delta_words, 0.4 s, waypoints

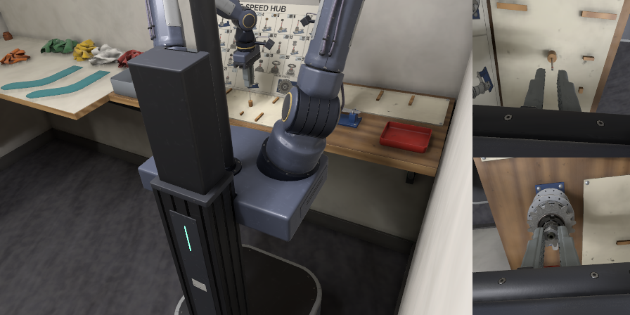R 252 486 1112, 0 100 0, 52 0 85, 16. L -6 558 1231, 0 100 0, -51 0 -86, 15. Base. Camera 1501, -5 58 81, 100 9 0

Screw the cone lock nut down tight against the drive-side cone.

R right 0 cw 54 close 16 L right 0 tipaway 0 B500500500
